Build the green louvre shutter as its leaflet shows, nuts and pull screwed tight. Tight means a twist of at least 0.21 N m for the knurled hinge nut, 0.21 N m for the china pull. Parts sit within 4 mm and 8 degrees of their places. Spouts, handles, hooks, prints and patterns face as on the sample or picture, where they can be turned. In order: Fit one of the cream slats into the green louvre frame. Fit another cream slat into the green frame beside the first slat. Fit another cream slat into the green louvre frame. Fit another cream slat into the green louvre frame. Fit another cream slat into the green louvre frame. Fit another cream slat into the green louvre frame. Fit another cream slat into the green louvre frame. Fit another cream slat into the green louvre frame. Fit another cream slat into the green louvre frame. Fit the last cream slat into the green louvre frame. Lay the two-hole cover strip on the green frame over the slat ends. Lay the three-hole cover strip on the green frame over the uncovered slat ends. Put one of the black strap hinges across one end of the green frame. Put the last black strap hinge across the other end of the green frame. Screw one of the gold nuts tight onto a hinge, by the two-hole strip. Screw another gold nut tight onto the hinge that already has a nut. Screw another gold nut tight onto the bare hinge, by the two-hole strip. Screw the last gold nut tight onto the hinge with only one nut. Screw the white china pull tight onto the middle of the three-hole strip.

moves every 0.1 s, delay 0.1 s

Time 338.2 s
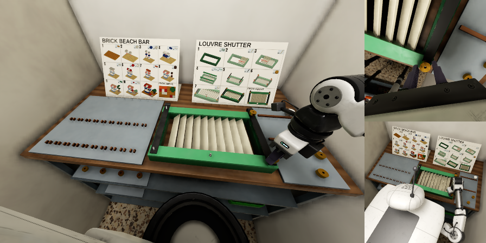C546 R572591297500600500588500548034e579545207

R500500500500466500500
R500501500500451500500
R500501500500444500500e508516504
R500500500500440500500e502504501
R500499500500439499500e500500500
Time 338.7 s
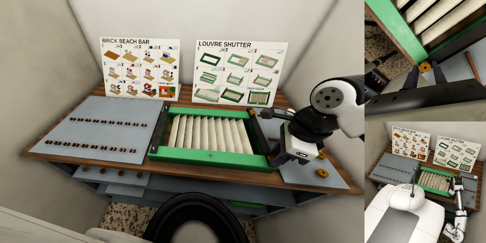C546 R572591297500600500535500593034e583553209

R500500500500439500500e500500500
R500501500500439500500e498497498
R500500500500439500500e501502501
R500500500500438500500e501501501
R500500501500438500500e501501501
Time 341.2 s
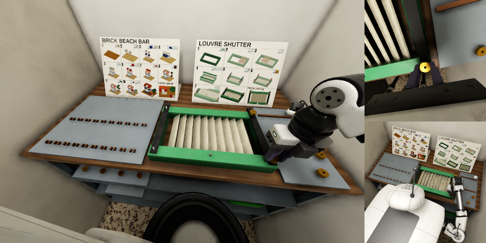C546 R572591297500600500600500493025e587560212

hold
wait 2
R500500500500517500500e495488496
R500500500500534500500
R500500500500549500500e488473491
R500500500500556500500e485468492
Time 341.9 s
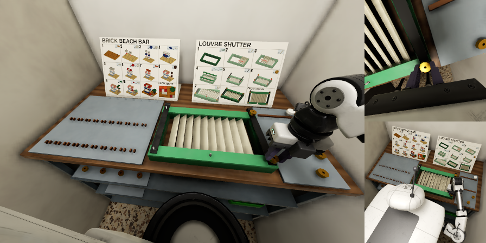C546 R572591297500600500593500463025e584554210

R500500500500560500500e482465492
R500500500500561500500e490481496
R500500500500561500500e496493499
R500500500500561500500e499498500
R500500500500561500500e500500500
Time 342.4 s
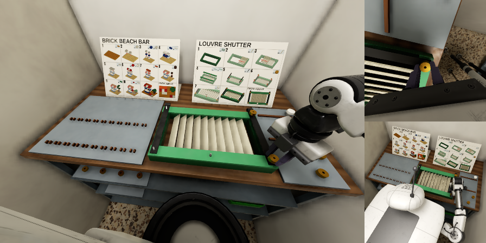C546 R572591297500600500515500401025e579545207

R500500500500561500500e501501499
R500500500500561500500e500499500
R500500500500561500500e500500499
R500500500501561500500e501503500
R500500500501561500500e500501499
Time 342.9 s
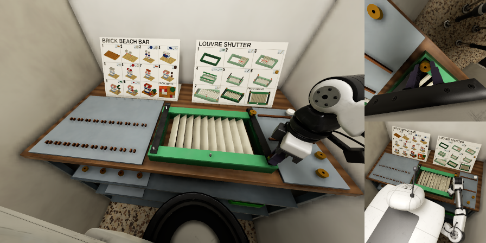C546 R572591297500600500421500439025e580545208

R500500500500561500500e499498498
R500500500500561500500e500500500
R500500500500561500500e501502500
R500500500500561500500e500500499
R500500500501561500500e500501499
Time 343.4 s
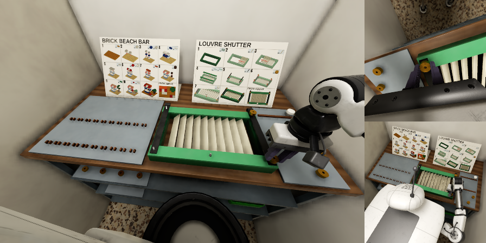C546 R572591297500600500408500539025e580545208

R500500500501561500500e501503499
R500500500500561500500e500500499
R500500500500561500500e499498500
R500500500501561500500e500502499
R500500500501561500500e500501499
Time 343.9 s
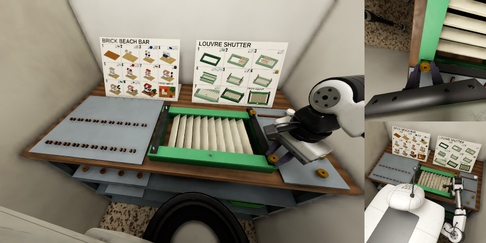C546 R572591297500600500489500599025e580545207

R500500500501561500500e499499499
R500500500501560500510e501502500
R500500500501554500509e499500499
R500500500501545500500e498498499
R500500500500528500500
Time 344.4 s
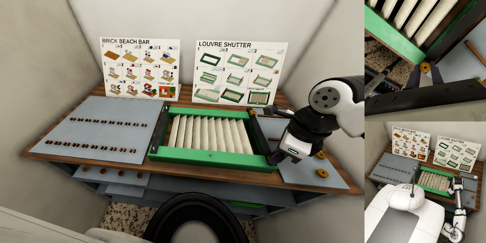C546 R572591297500600500578500563025e579545207

hold
hold
hold
hold
hold
R500500500500483500500
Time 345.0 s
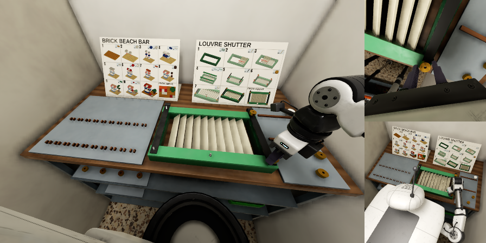C546 R572591297500600500587500549034e579544207

R500500500500466500500
R500500500500451500500
R500500500500444500500e508516504
R500501500500440500500e502505501
R500500500500439500500e500500501
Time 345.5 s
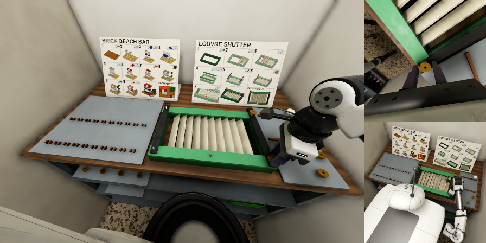C546 R572591297500600500534500594034e583553209

R500500500500439500500e501502502
R500500500500439500500e501502501
R500500500499439500500e501500501
R500500500499439500500e499496500
R500500500500439500500e498496499
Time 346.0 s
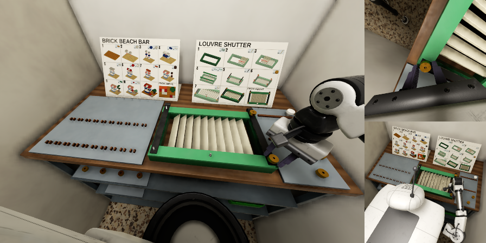C546 R572592297500600500434500575034e584553209

R500500500500439500500e500500500
R500500500500439500500e501501501
R500500500500439500500e501502501
R500500500500439500500e501502501
R500500500500439499500e499498500
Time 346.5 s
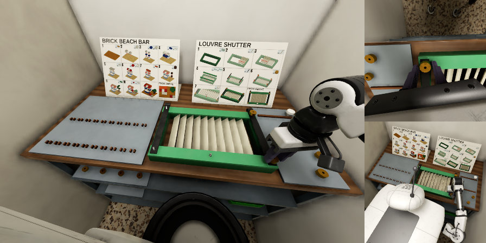C546 R572592297499600500405499469034e584553209

R500500500500439499500e501502501
R500500500500439500500e501502501
R500500500500439500500e499498500
R500500500500439500500e499498500
R500500500500439500500e500500501
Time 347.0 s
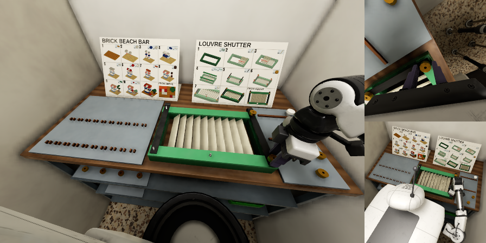C546 R572592297500600500470500405034e584553209

R500500500500439500500e498497499
R500500500500439499500e500501500
R500500500500439499500e501502500
R500500500500439500500e500500501
R500500500499441500481e502503501
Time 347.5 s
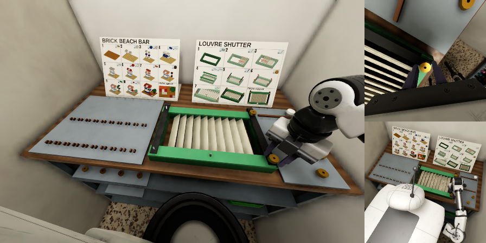C546 R572592297500600500576500435034e584553209

R500500500500446500500e506514503
R500500501500455500500
R500500500500473500500
hold
hold
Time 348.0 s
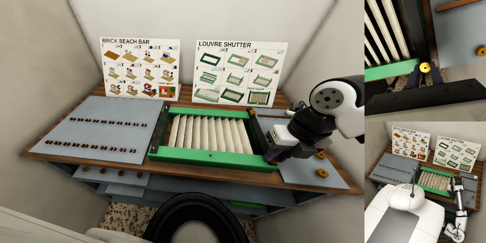C546 R572591297500600500600500493025e586559211

R500500500500500500500
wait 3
R500500500500517500500e495488496
R500500500500534500500
R500500500500549500500e487472491
R500500500500556500500e485469492
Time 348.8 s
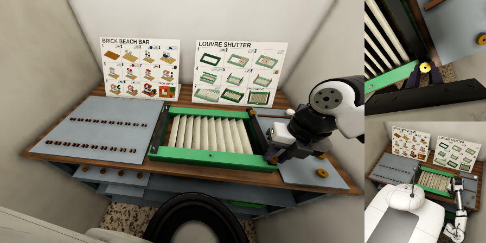C546 R572592297500600500589500455025e584553209

R500500500500560500500
R500500500500561500500e491483496
R500500500500561500500e498496500
R500500500500561500500e499498500
R500500500500561500500e499498499
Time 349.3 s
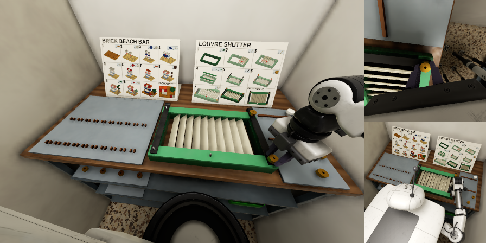C546 R572592297500600500505500400025e580545208

R500500500501561500500e501502500
R500500500501561500500e501503500
R500500500501561500500e499499499
R500500500501561500500e500502499
R500500500501561500500e501503500
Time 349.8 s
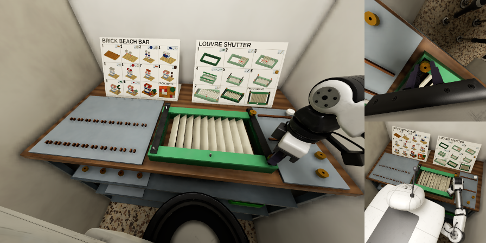C546 R572592297500600500415500447025e580545207

R500500500500561500500e500500500
R500500500500561500500e499498499
R500500500501561500500e501503500
R500500500501562500500e500501499
R500500500501562500500e499499499
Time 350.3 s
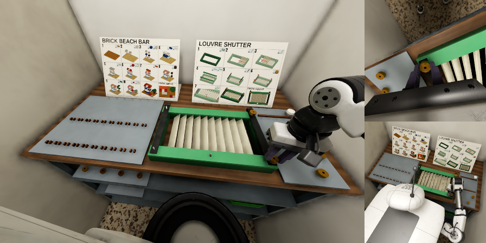C546 R572592297500600500408500539025e580546207

R500500500500561500500e500500500
R500499500500561500500e501502500
R500499500501561500500e499499499
R500499500501561500500e500500499
R500499500501561500500e501502500
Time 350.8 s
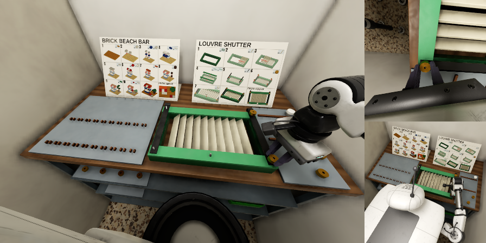C546 R572592297500600500500500600025e580545207

R500499500500561501500e500500501
R500499500501560500510e499500499
R500499500501554500509e498498499
R500499500500545500500e497494499
R500499500500527500500
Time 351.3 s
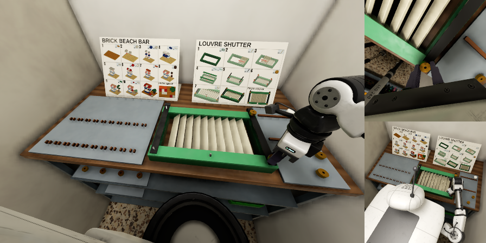C546 R572592297500600500578500562025e579545207

R500500500500511500500
hold
R500500500
hold
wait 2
R500500500500483500500
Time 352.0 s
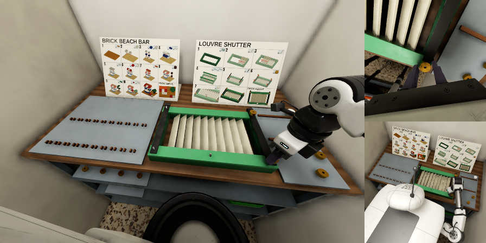C546 R572591297500600500587500549034e579544207

R500500500500466500500
R500501500500451500500
R500500500500444500500e510519505
R500500500499440500500e505509503
R500500500499439499500e500499501
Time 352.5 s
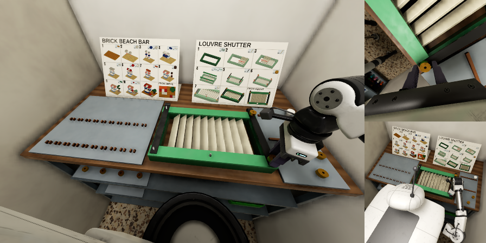C546 R572592297500600500524500597034e583553209

R500501500500439500500e500501500
R500500500500439500500e501502500
R500499500500439500500e500500500
R500500500500439500500e498496499
R500500500500439500500e499498500
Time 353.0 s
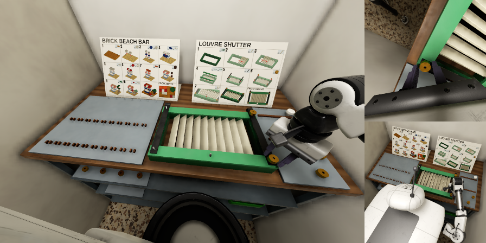C546 R572591297500600500435500576034e584553209

R500500500500439500500e500499500
R500500500500439499500e501502501
R500500500500439499500e501503501
R500500500499439500500e500499500
R500500500499439500500e499496500
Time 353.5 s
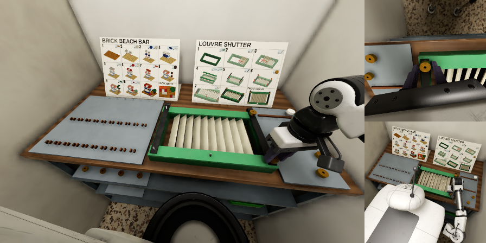C546 R572591297500600500405500470034e583553209

R500500500500439500500e501501501
R500500500500439500500e501502500
R500500500500439500500e500500500
R500500500500439500500e500500500
R500500500500439500500e499498499
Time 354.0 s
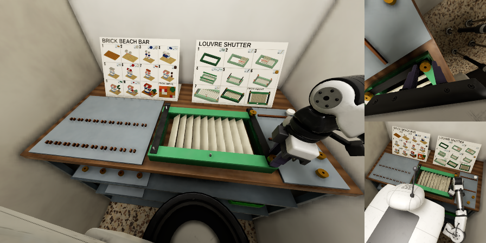C546 R572592297500600500480500402034e584553209

R500500500500439499500e498497499
R500500500500439499500e501502500
R500500500500439500500e501502500
R500500500500439500500e500500500
R500500500500441500481e500501500
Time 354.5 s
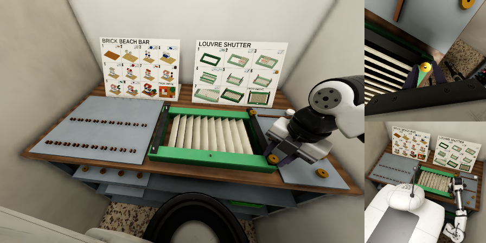C546 R572592297500600500569500427034e584553209

R500500500500446500500e504509503
R500500500500455500500
R500500500500473500500
hold
hold
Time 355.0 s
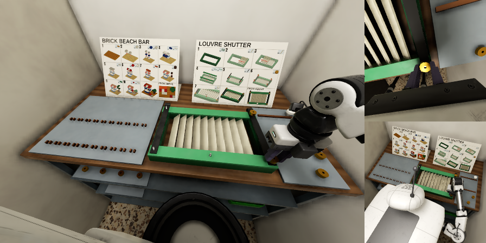C546 R572591297500600500600500492025e586558211

R500500500500500500500
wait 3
R500500500500517500500e496491497
R500500500500534500500e491480494
R500500500500549500500e487472492
R500500500500556500500e485469492
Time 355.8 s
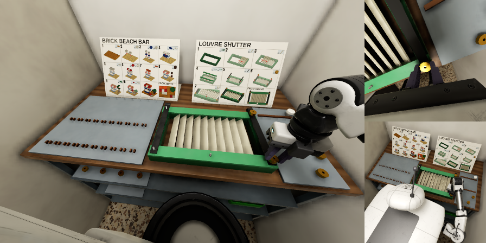C546 R572591297500600500593500463025e584555210

R500500500500560500500
R500500500500561500500e492486497
R500500500500561500500e499499499
R500500500500561500500e502504500
R500500500500561500500e500500499
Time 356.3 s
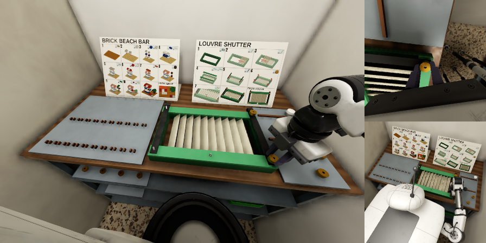C546 R572591297500600500504500400025e580545208

R500500500501561500500e500501499
R500500500501561500500e501503499
R500500500501561500500e500501499
R500501500500561500500e499498499
R500501500500561500500e500500499
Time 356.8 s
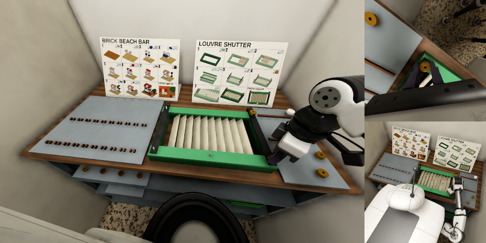C546 R572592297500600500421500439025e580546207

R500501500500561500500e501502500
R500501500500561500500e500500499
R500501500501562500500e500502499
R500501500501562500500e501503499
R500501500500561500500e500500499
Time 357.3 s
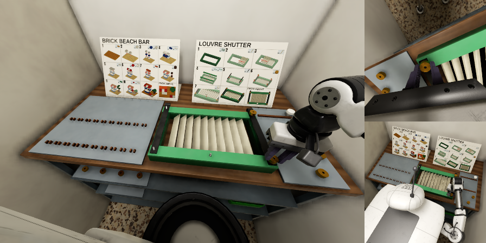C546 R572592297500600500413500550025e580546207

R500501500500561500500e500500500
R500501500500561500500e501502500
R500501500500561500500e501502500
R500501500501561500500e500500499
R500501500501561500500e501503499
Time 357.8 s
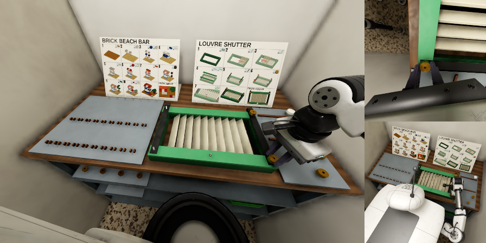C546 R572592297500600500490500600025e580545208

R500501500501561500500e501503499
R500501500500560500510e499499499
R500501500500554500509e498496499
R500501500501545500500e499499499
R500500500501527500500
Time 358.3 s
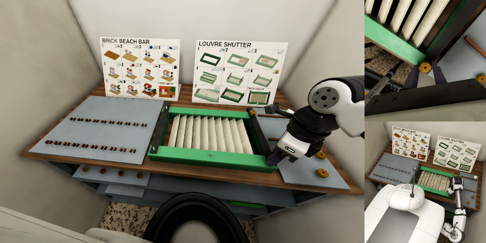C546 R572592297500600500578500562035e580545208

R500500500500511500500
hold
R500500500
hold
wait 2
R500500500500484500500
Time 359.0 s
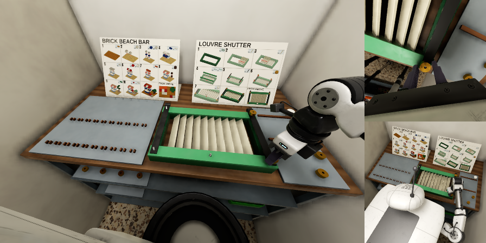C546 R572592297500600500588500548034e579545207

R500500500500467500500
R500500500500452500500
R500500500500445500500e508517504
R500500500500442500500e504509502
R500500500500441500500e500501501
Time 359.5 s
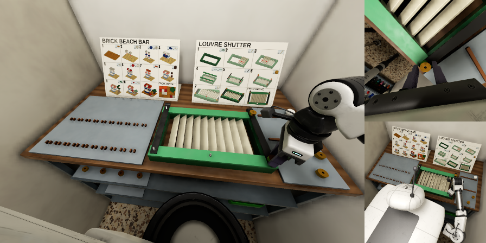C546 R572592297500600500546500589034e583553209

R500500500500441500500e498496500
R500500500499441500500e500498501
R500500500499441500500e501500501
R500501500500440500500e500501500
R500500500500440500500e500500501
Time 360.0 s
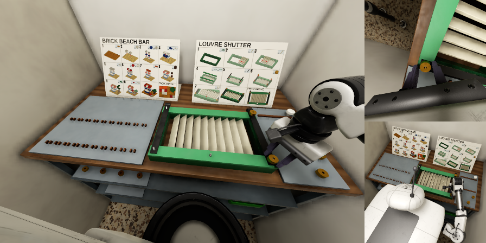C546 R572592297500600500448500585034e584553209

R500499500500441500500e500499500
R500500500500441500500e499498499
R500500500500441500500e501502501
R500500500500440499500e501502502
R500500500500440499500e499498500
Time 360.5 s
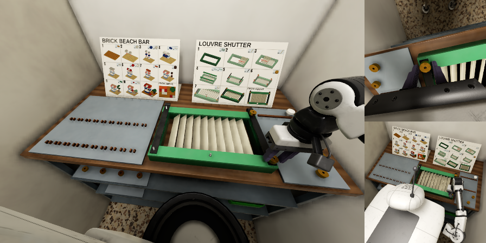C546 R572592297500600500401500488034e584554209

R500500500500441500500e499498500
R500500500499441500500e499497499
R500501500500441500500e501503501
R500500500500440500500e501502500
R500500500500440500500e499498499
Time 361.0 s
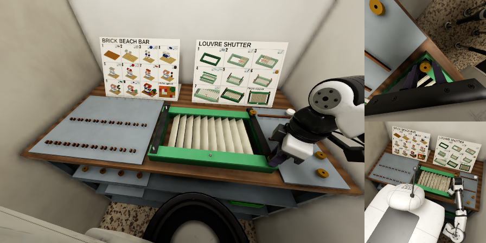C546 R572592297500600500450500413034e584553209

R500500500500441499500e499498500
R500500500500441500500e500501500
R500500500500442500481e502504501
R500500500500447500500e498496499
R500500500500456500500e499498499
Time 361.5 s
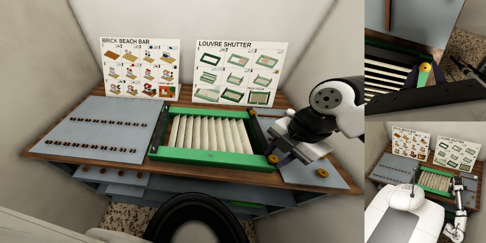C546 R572592297500600500549500413034e584554209

R500500500500474500500
R500500500500490500500
hold
hold
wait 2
R500500500500516500500e495489497
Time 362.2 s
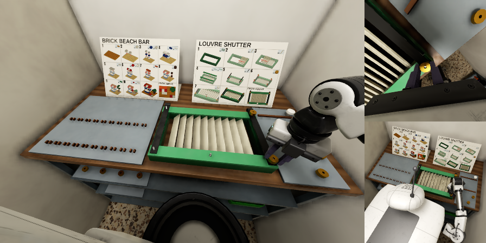C546 R572592297500600500580500439025e584554209

R500500500500533500500
R500500500500548500500e486473494
R500500500500555500500e491483497
R500500500500559500500e497495499
R500500500500560500500e499498500
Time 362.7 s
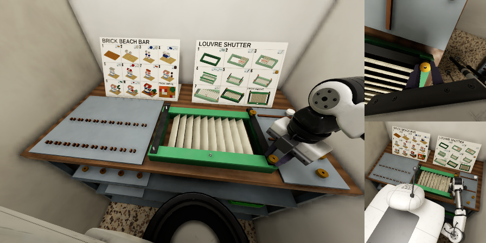C546 R572592297500600500523500403025e580546207

R500500500500560500500e499498500
R500500500500560500500e501501501
R500500500500559500500e500499500
R500500500500560500500e500500500
R500500500500560500500e501502500
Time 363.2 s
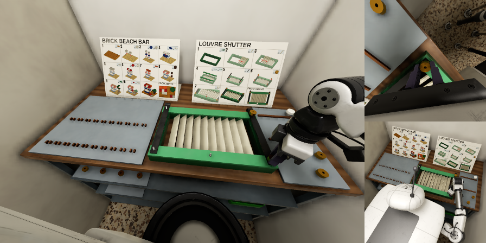C546 R572592297500600500435500424025e580546207

R500499500500560500500e499499499
R500499500501560500500e499499499
R500499500501560500500e500501499
R500499500500559500500e501501500
R500499500500559500500e501501500
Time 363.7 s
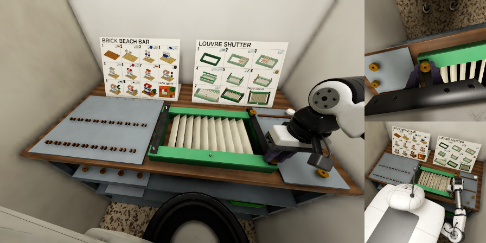C546 R572592297500600500402500518025e580546207

R500499500500560500500e500500500
R500499500501560500500e499500499
R500499500501560500500e499499499
R500499500501560500500e499499498
R500499500500561501500e500499501
